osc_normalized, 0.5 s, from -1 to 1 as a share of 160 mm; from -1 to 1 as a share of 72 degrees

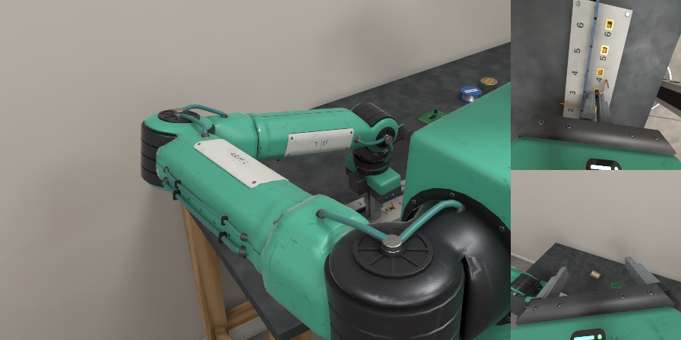R 441 -419 1337, 87 17 -47, 29 -93 21, 110. L 437 -139 884, -2 -11 -99, -99 14 0, 5. Camera -109 493 1601, 67 -44 -59, -58 -81 -6

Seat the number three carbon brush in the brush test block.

[0.000, 0.000, 0.000, 0.000, 0.000, 0.000, -1.00, 0.000, 0.000, 0.000, 0.000, 0.000, 0.000, 0.73]
